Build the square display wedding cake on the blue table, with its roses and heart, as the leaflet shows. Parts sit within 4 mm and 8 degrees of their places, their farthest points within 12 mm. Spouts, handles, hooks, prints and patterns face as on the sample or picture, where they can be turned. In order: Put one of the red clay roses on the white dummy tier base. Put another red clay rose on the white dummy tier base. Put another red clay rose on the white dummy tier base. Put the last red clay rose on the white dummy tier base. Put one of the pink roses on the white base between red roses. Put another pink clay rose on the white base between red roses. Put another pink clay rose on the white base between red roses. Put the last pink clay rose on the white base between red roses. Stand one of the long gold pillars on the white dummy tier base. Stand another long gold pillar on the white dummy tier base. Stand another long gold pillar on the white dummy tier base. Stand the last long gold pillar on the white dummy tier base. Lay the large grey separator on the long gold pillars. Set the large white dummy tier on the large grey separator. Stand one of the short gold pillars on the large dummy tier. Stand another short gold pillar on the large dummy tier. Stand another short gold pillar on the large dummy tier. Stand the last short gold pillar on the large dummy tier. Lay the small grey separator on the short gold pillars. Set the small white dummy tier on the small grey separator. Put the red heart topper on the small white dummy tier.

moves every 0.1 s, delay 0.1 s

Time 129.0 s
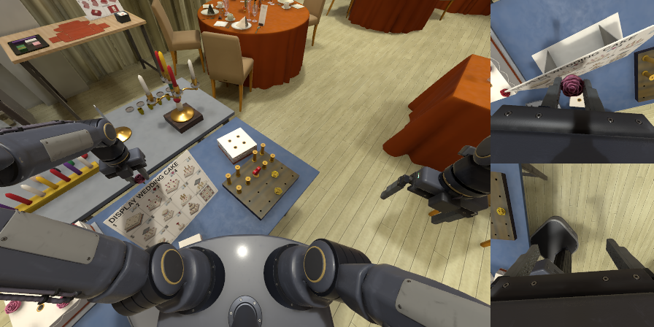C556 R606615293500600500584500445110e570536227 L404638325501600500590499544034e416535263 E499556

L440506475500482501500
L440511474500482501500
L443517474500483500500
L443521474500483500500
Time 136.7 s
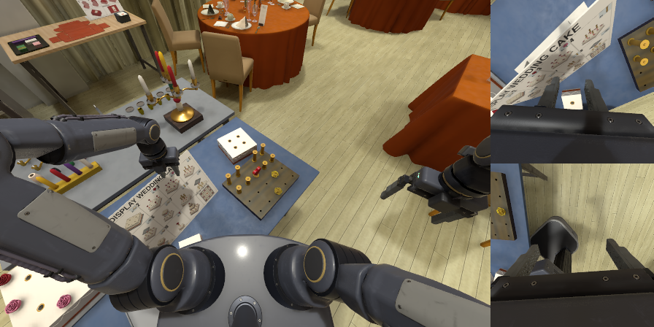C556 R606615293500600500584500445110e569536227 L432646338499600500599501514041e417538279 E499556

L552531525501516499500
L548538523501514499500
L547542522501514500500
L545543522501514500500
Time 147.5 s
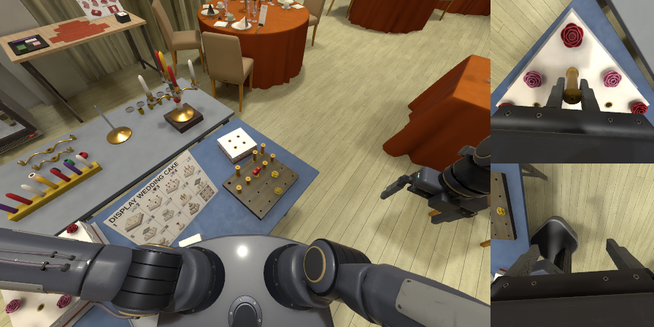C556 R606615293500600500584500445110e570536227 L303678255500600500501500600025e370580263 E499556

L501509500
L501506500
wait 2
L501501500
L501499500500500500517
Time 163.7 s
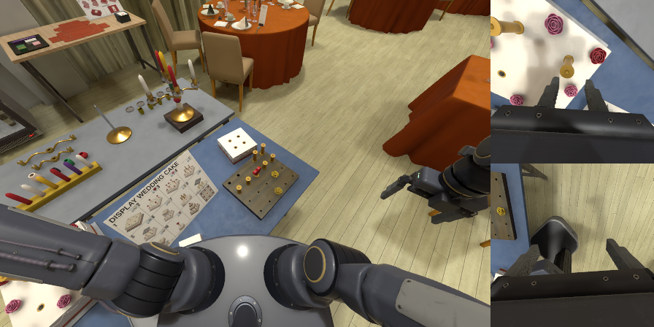C556 R606615293500600500584500445110e570536227 L329664283500600500521500598042e388555270 E499556

L555476534500515501500
L557478534500516500500
L556480534501517500500
L556481534501517500500
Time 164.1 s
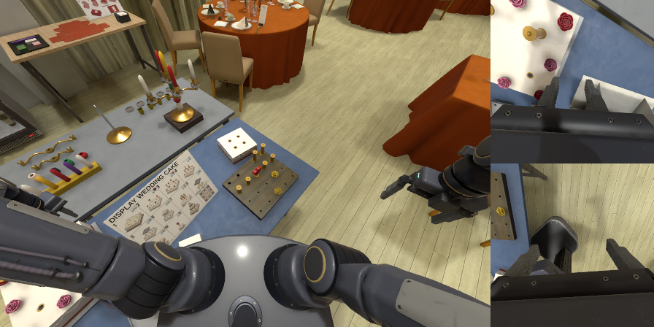C556 R606615293500600500584500445110e570536227 L350654296498600500539501592042e402543268 E499556

L555482534501516501500
L557483535501517501500
L558487535501517500500
L557492535500517500500
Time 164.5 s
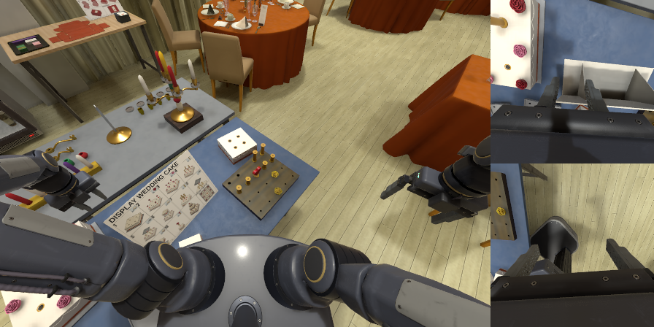C556 R606615293500600500584500445110e570536227 L373647311497600502560500580042e412537263 E499556

L558496536500517500500
L557498536501517500500
L559499537502518500500
L558499535501517500500e498505521
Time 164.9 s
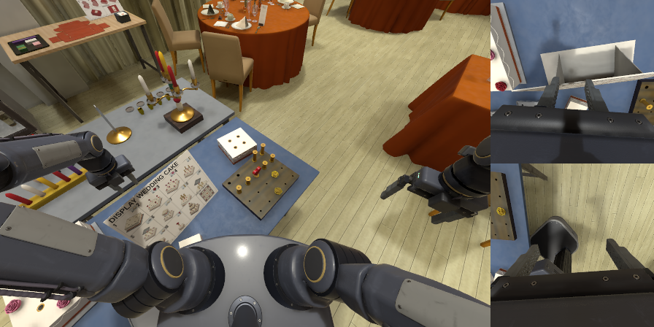C556 R606615293500600500584500445110e570536227 L397645325497600503578501563042e414536265 E499556

L558500535501517500500e498506526
L558500536502517500500e501507531
L557500536502517500500e505508534
L557500535501517500500
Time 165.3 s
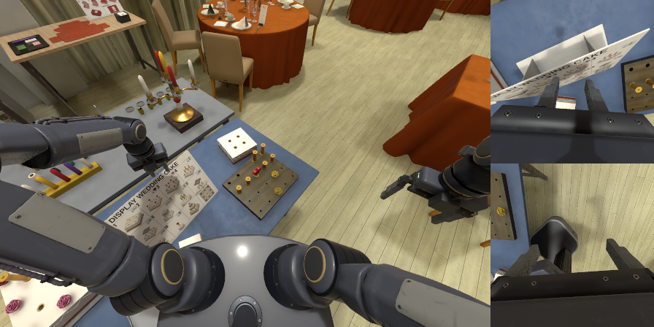C556 R606615293500600500584500445110e570536227 L421645341497600506591500542042e414538276 E499556

L558502535501517500500
L557505535502517500500
L558512535502517500500
L556518534502517500500
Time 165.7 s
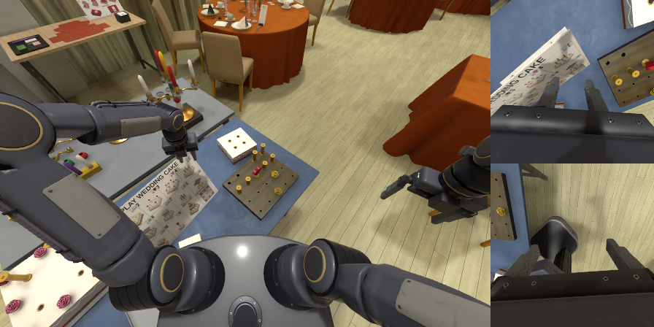C556 R606615293500600500584500445110e569536227 L445646355498600507598500519042e418543292 E499556

L554524533501516500500
L552527532502515499500
L552530532502515499500
L552531531502516499500e530537540
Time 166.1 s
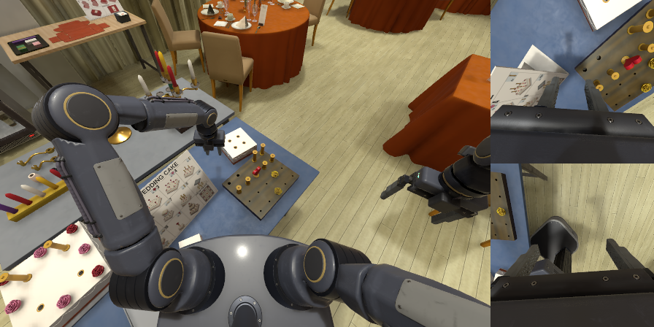C556 R606615293500600500584500445110e569536227 L468655369500600509600500496042e429553311 E499556

L552531531502516500500e532541537
L550530531502515500500
L550530531502515499500
L548529530502514499500
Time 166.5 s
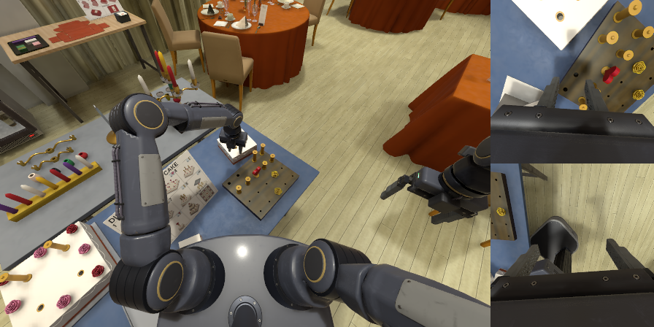C556 R606615293500600500584500445110e569536226 L489668382502599510596501474042e443569326 E499556

L541525526501510499500
L533520522501505500500
L523513516501502500500
L515509510
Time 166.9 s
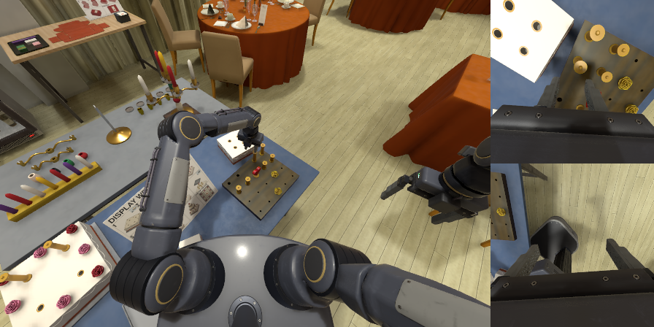C556 R606615293500600500584500445110e569536226 L507679393504599510592500460042e458587334 E498556

L506504504
hold
hold
hold
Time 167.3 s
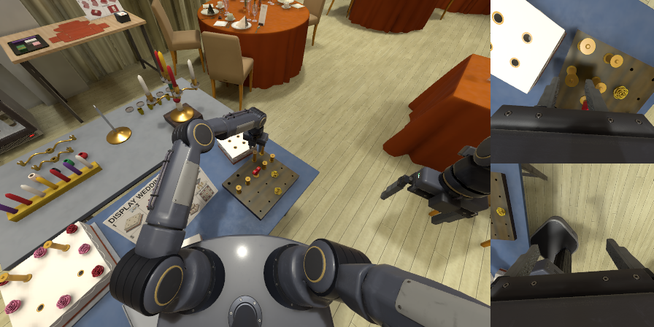C556 R606615293500600500584500445110e569536226 L512682396504599511591500459042e462592334 E499556

L499506501
L500514501
L500517500500500499500
L499514499
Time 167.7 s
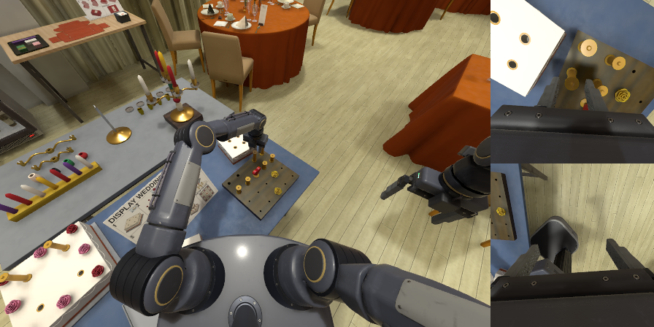C556 R606615293500600500584500445110e569536226 L512685397505599511591500459042e463594335 E499556

L499513499
L499513499
L499513499
L499512499
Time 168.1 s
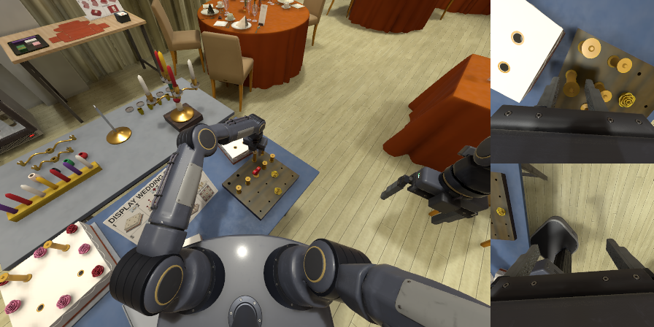C556 R606615293500600500584500445110e569536226 L512691397505599511591500459042e464598335 E499556

L499512499
L499510499
L499506499
L499502499
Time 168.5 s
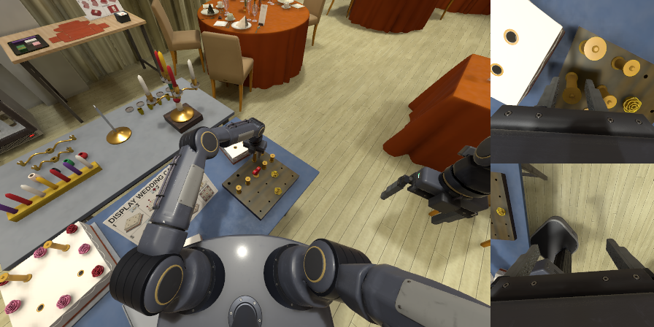C556 R606615293500600500584500445110e569536226 L512696396505599511591500459042e464602336 E499556

hold
L499499499500500500480
hold
hold
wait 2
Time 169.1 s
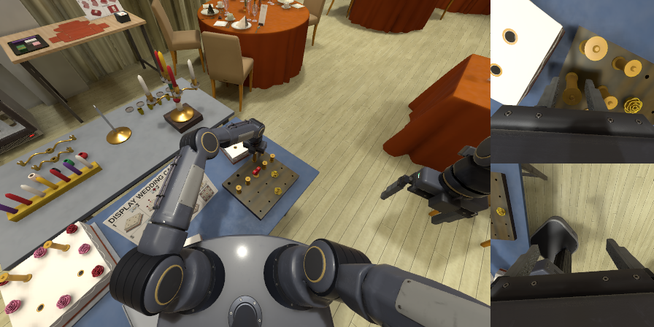C556 R606615293500600500584500445110e569536226 L512696396505599511591500459039e465602336 E499556

hold
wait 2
L499500499501500500495
hold
hold
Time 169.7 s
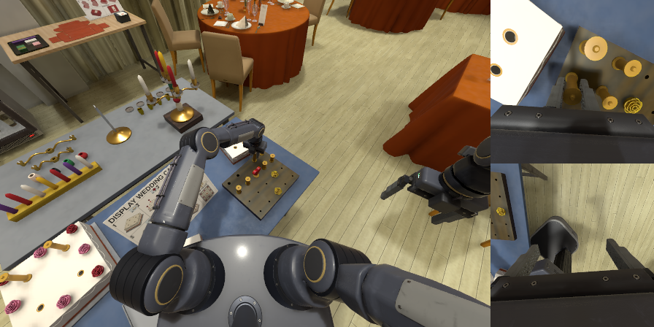C556 R606615293500600500584500445110e569536226 L512696397505599512591500459025e465602336 E499556

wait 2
L499496499
L499491499
L500482500
L498477499
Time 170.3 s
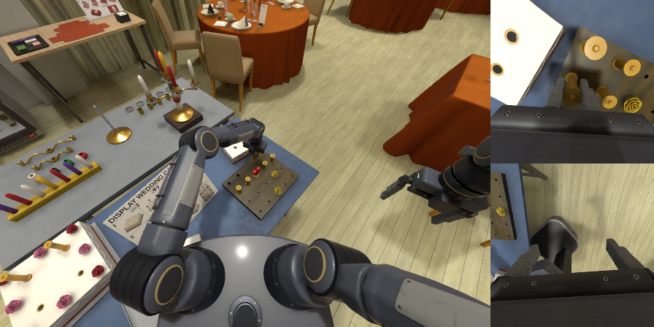C556 R606615293500600500584500445110e569536226 L511695396505599512591500459025e464601336 E499556

L488473500
L475473499e475479500
L459472500499498500500
L448472498499495500500
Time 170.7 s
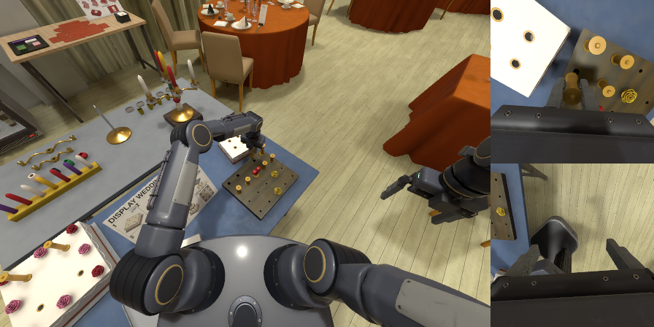C556 R606615293500600500584500445110e569536226 L507685397505599512591500459025e459593335 E498556

L440472497500491500500
L436475496500488500500
L434478495500486500500
L435481493500486500500
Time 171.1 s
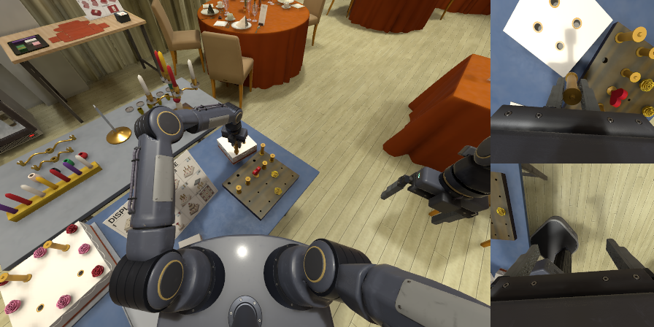C556 R606615293500600500584500445110e569536226 L484674396504599512595500470025e442580332 E499556

L434481491500485500500
L436483489499485500500
L435482487499485500500e465482478
L436483485500485500500e466483476
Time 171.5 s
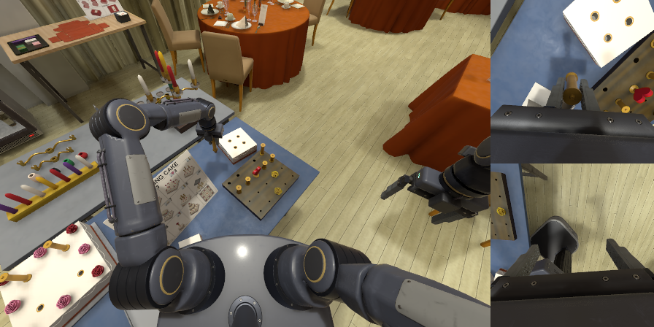C556 R606615293500600500584500445110e569536226 L457667393501599513600500490025e427570324 E499556

L436484482500484500500e470482474
L438485480500484500500e474483474
L438489477500483501500e476486474
L437493475500483501500e478488474
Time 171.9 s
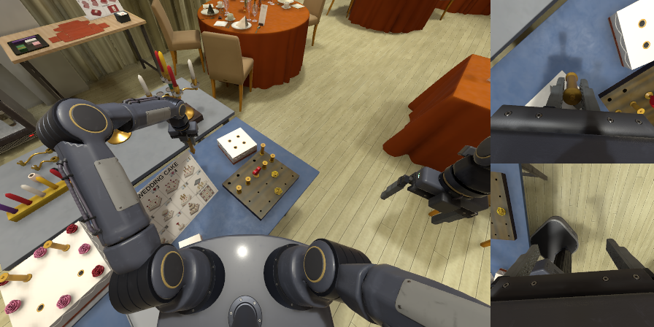C556 R606615293500600500584500445110e569536227 L431660386499599513599499513025e414562313 E499556

L438497471499482500500
L439499469500482500500
L443501466500483500500
L444501463500482500500
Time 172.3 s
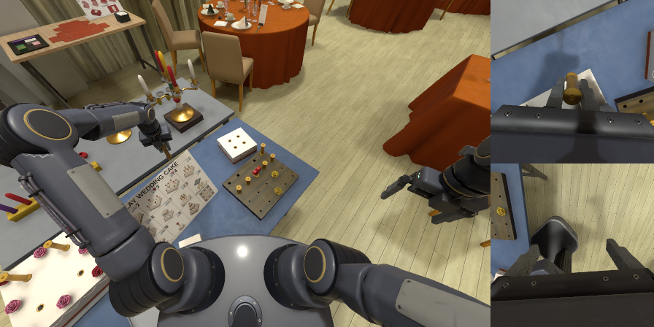C556 R606615293500600500584500445110e570536227 L405659375495599512593500537025e406557302 E499556

L445501461500482500500
L446501457500481500500
L451502455500482500500
L453502453499482501500
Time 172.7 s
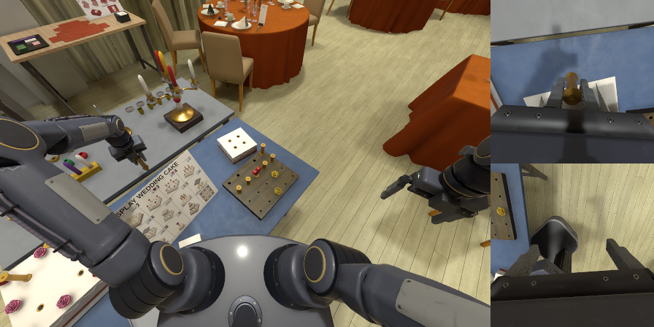C556 R606615293500600500584500445110e570536227 L383659359493599510580499560025e400554292 E499556

L454501450499482501500
L457501447500482500500
L460501446500483500500e492494473
L463502444500483500500
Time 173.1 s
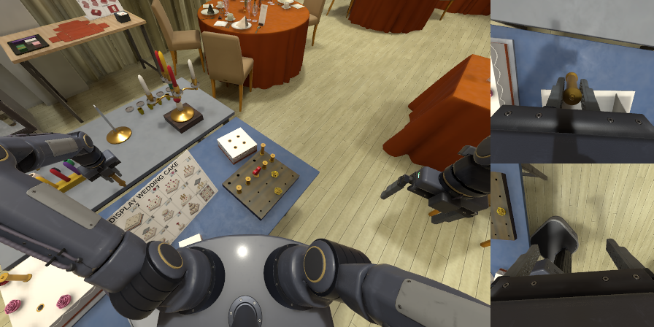C556 R606615293500600500584500445110e570536227 L363660338490599508561500579025e397551282 E499556

L465501442500482500500
L468502441500482500500
L471501441500483500500
L472502438500484500500
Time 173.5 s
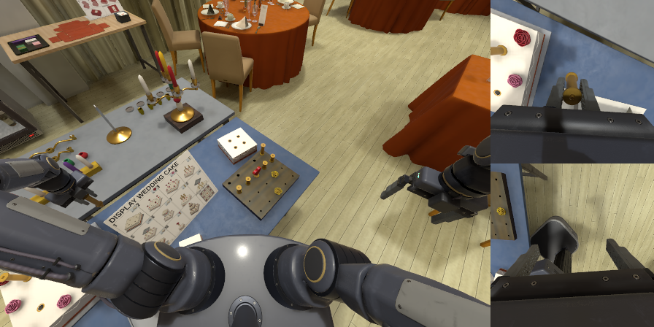C556 R606615293500600500584500445110e570536227 L349662315489599505540500592025e395549272 E499556

L475502436500484500500
L478502437499484501500
L480501436499484501500
L482501435500485500500
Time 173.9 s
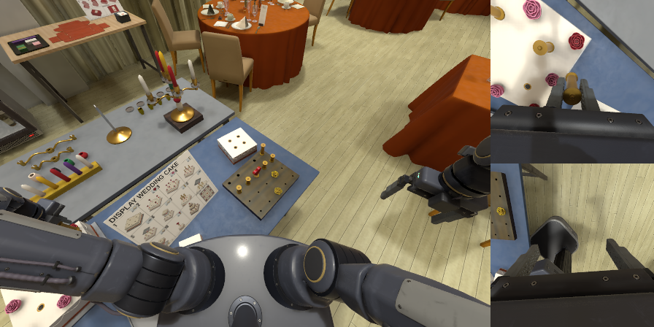C556 R606615293500600500584500445110e570536227 L338663289488599502517500599025e394548264 E499556

L483502434500485500500
L485502435500485500500
L488502436500486500500
L489502437500488500500e493506478
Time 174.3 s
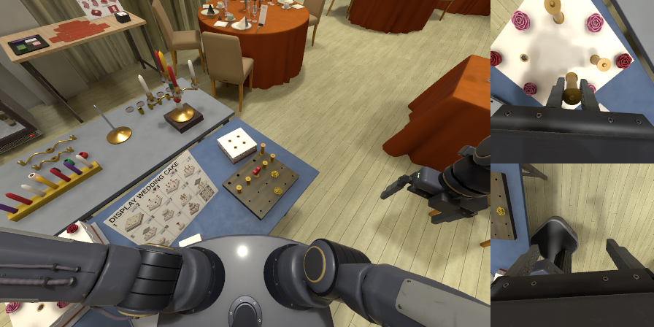C556 R606615293500600500584500445110e570536227 L331664262488599500495500600025e392549258 E499556

L492502445499493500500
L494502455
L497501469
L499500480
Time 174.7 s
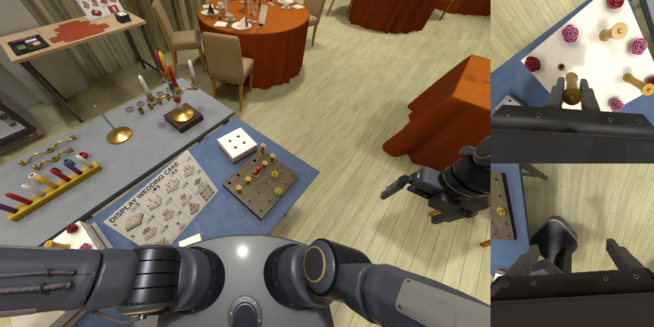C556 R606615293500600500584500445110e570536227 L327665240488599498484500599025e390552250 E499556

L499499490
hold
hold
hold
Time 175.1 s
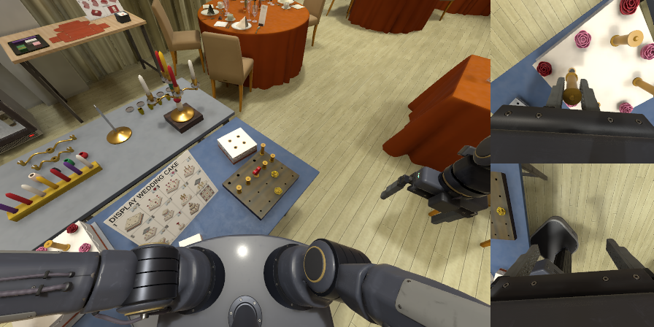C556 R606615293500600500584500445110e570536227 L326665234488599498484500599025e389552248 E499556

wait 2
L502500501
L503500501
L502499501
hold
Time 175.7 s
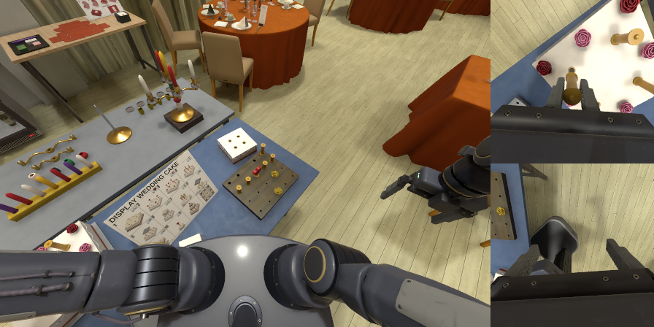C556 R606615293500600500584500445110e570536227 L327665234488599497484501599025e389552248 E499556

L500499500501500500500
L500500500
L500504500
L500509500
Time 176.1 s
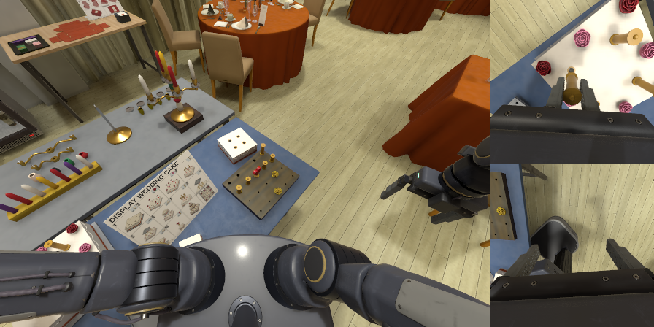C556 R606615293500600500584500445110e570536227 L327665234488599498484500599025e389552248 E499556

L500517500
L500523500
L501521500
L501514500
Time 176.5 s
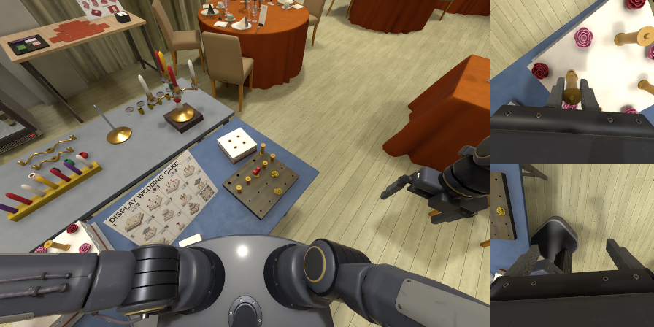C556 R606615293500600500584500445110e570536227 L327673234488599498484500599025e386556247 E498556

L501510500
L501510501
L501510501
L501510500
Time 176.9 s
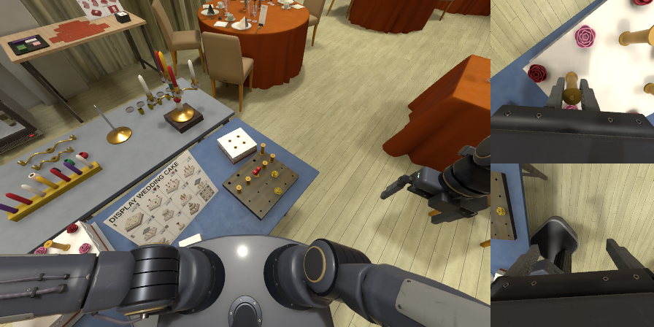C556 R606615293500600500584500445110e570536227 L327677234488599498484500599025e383559247 E499556

L501510500
L501508500
hold
L501503501
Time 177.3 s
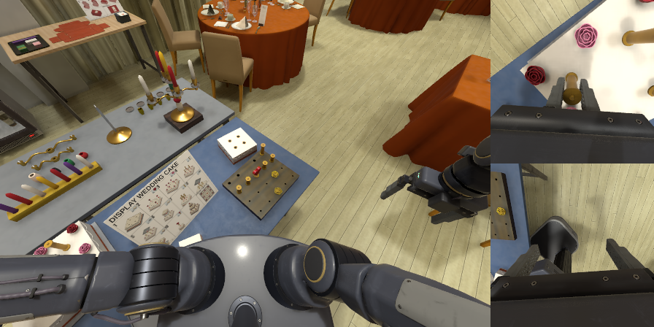C556 R606615293500600500584500445110e570536227 L327680234488599498484500599025e381561246 E499556

hold
hold
L501501501
L501500501500500500517
L501499501
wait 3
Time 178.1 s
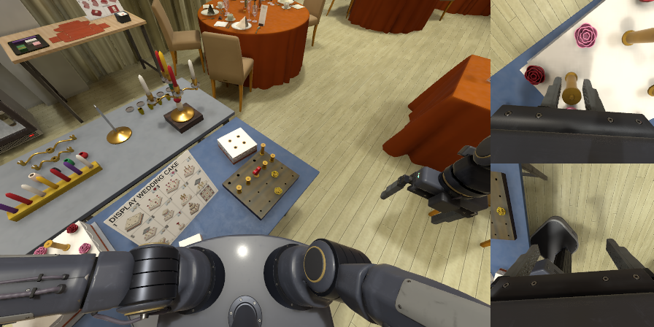C556 R606615293500600500584500445110e570536227 L327680235488599498484500599041e382561246 E499556

hold
L500498499
L500490499
L500481500
L501473500
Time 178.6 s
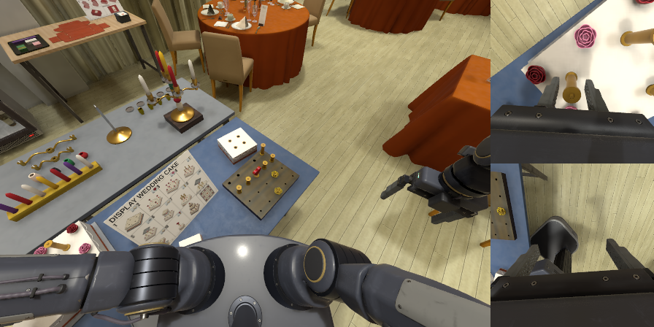C556 R606615293500600500584500445110e570536227 L327678234488599498484500599042e382560246 E499556

L503468502
L510466508500502500500
L518467515500505499500
L526466523500511498500
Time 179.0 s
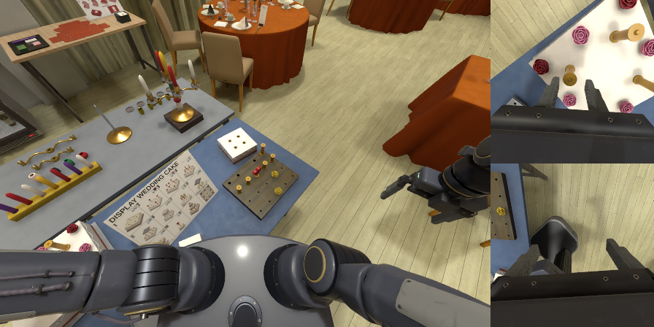C556 R606615293500600500584500445110e570536227 L329665236488599499486500599042e389553248 E499556

L531466527500516498500
L534468530500518498500
L536470530500519498500
L535472530500519497500
